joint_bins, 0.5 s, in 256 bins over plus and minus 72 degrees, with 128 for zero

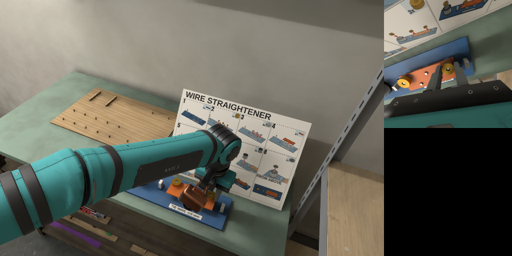R joints 50 1 109 0 69 159, 439 -451 60, 0 0 -100, -49 -87 0, 29. Camera -41 -347 763, 74 -4 -67, 1 -100 7

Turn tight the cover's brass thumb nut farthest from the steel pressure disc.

128 128 128 128 128 128 101
